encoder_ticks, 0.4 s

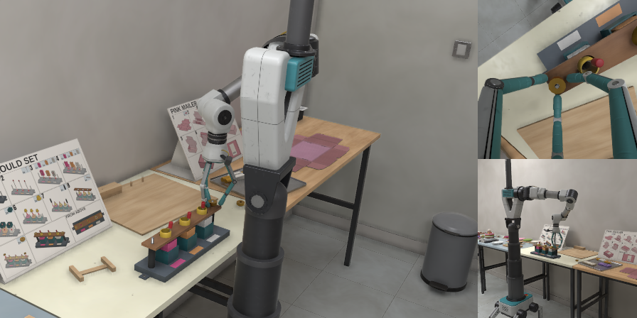R joints 82 77 -121 123 -116 59 -147, 274 -315 910, 0 0 -100, 93 36 0, 37, tips 0 -25 200, 22 12 199, -21 13 199. Torso joints 540. Base. Camera -386 1265 1705, 32 -88 -35, -92 -38 9
2980,2930,666,3452,727,2725,371,37,0,-25,200,22,12,199,-21,13,199,540,0,0,2048

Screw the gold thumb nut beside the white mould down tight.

2977,2927,666,3449,725,2722,373,29,0,-20,200,18,10,199,-18,11,199,540,0,0,2048
